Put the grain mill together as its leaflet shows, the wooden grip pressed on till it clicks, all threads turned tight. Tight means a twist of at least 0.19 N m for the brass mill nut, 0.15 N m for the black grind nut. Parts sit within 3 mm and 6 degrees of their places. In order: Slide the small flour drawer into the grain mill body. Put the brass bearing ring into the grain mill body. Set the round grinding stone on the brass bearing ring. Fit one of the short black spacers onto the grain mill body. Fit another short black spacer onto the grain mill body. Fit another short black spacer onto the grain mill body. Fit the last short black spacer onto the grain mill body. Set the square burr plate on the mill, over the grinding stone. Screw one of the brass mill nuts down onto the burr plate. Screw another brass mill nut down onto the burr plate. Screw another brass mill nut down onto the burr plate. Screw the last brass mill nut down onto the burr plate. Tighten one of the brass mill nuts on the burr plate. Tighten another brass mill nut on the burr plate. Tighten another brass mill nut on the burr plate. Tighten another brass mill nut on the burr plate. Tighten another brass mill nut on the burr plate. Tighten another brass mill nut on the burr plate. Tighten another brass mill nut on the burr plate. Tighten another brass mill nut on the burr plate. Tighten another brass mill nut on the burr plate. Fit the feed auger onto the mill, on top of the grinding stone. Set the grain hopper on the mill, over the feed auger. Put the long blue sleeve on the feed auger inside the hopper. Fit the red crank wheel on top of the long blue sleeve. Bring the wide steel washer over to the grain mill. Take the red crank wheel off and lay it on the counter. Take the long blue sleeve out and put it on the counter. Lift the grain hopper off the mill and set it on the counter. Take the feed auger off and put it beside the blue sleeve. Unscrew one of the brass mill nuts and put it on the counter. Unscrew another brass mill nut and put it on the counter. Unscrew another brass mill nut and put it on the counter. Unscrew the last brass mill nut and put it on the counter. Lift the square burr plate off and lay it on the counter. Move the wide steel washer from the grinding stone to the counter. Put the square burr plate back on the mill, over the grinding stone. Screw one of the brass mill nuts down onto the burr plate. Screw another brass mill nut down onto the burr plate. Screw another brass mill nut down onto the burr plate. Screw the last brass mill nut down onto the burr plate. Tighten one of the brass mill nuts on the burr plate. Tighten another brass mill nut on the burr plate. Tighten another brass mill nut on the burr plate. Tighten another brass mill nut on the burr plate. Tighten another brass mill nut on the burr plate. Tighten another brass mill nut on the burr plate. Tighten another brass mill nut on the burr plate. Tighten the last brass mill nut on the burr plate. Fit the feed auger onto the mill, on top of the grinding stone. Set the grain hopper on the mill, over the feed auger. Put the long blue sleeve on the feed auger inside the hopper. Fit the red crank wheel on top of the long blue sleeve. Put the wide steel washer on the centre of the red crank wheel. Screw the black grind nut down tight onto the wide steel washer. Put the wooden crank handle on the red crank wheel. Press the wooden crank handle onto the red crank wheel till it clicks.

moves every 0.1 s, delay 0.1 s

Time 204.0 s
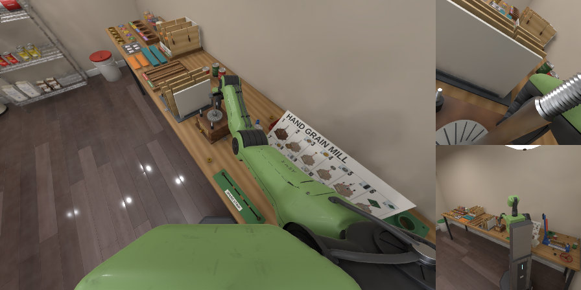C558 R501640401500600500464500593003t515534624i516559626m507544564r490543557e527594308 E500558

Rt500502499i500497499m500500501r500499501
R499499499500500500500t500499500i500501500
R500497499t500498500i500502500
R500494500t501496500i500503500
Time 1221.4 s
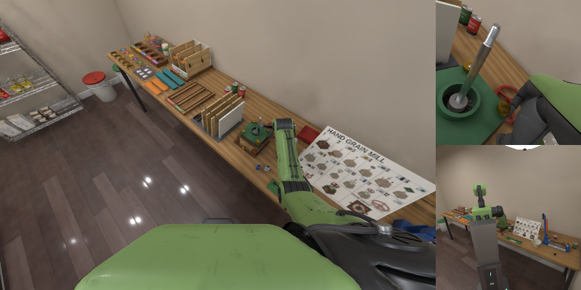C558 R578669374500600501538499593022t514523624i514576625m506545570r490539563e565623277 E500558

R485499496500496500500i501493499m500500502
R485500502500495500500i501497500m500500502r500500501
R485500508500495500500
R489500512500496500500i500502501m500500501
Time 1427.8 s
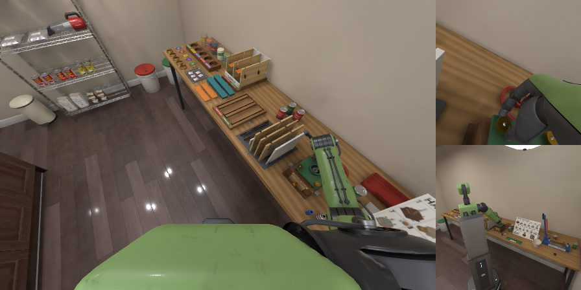C558 R630669338500600500596500527001t504536624i525559625m506545569r490541561e595617257 E500558

hold
Rt515514495i496485494
Rt515514495
Rt510494501i497503500
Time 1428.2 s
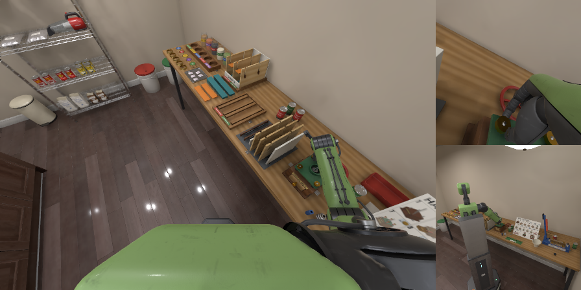C558 R630670337500600500596500527002t505536623i518561624m506545569r490541562e595617257 E500558

Rt507490502i499508501
Rt506489502i499509501
Rt501495500i502505500
Rt492500500i509500500
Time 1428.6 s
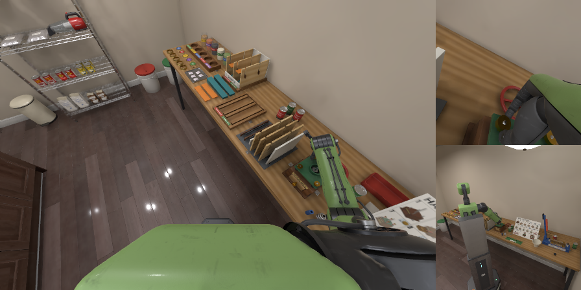C558 R629669338500600500596500527013t514528624i515566625m507545569r490541562e595617257 E500558

Rt486505500i513495500
Rt486508500i513493500
Rt494509499i506492499
Rt505512499i498489498
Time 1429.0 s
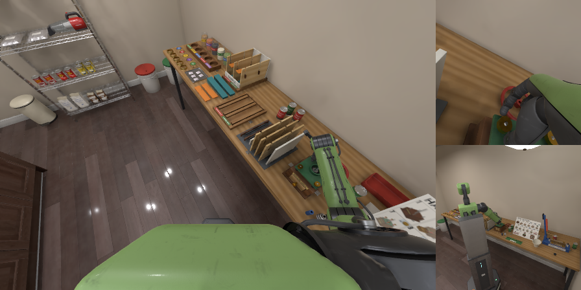C558 R629669338500600500596500527007t499531625i530562625m506545569r490541562e595617257 E500558

Rt512516498i492485495
Rt513515497i492484494
Rt515509499i494488496
Rt515509499
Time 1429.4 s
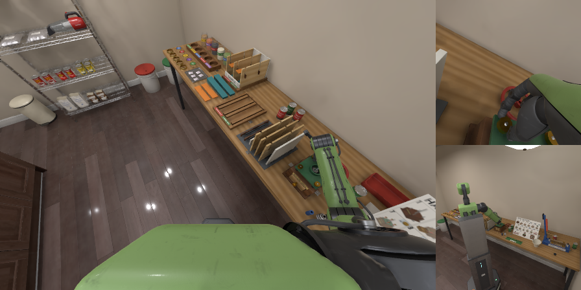C558 R629669338500600500596500527000t501538624i528558624m506545569r490541562e595617257 E500558

Rt515510498i494488495
Rt515511497
Ri494487494
Rt514512496
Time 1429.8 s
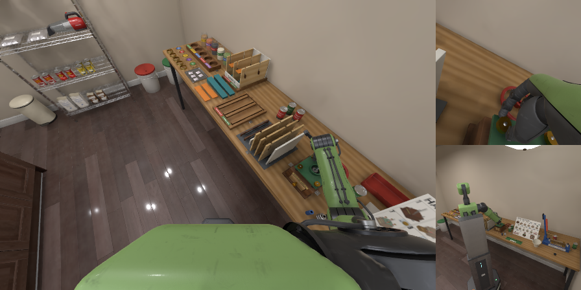C558 R630669338500600500596500527001t504536624i526559625m506545569r490541562e595617257 E500558

Ri495486494
Ri496486494
Rt513513496
Rt502494501i500504500
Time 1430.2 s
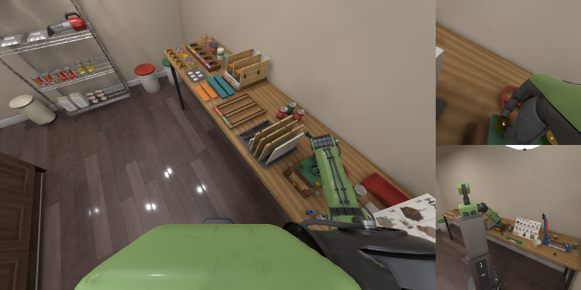C558 R630669338500600500596500527002t505536623i522560625m506545569r490541562e595617257 E500558

Rt501492501i502506500
Rt500493501
Rt498498501i505501500
Rt494503500i506497500
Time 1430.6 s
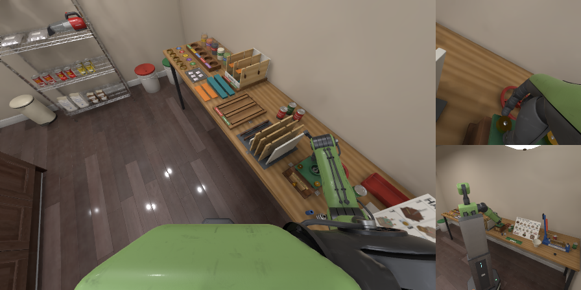C558 R629669338500600500596500527012t506529624i523566625m506545569r490541562e595617257 E500558

Rt493505500i507495500
Rt495506500i504494500
Rt503509499i499492498
Rt511514498i493487496
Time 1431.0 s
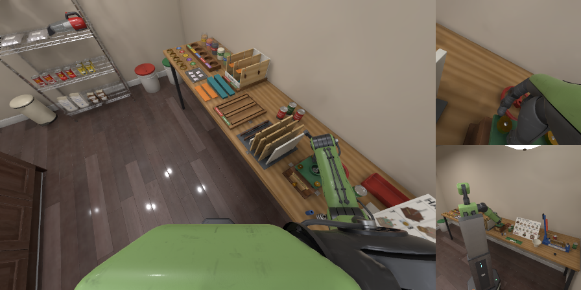C558 R629669338500600500596500527005t498533624i531561625m506545569r490541562e595617257 E500558

Rt514516497i491484494
Rt515509499i493488496
hold
Ri495489495
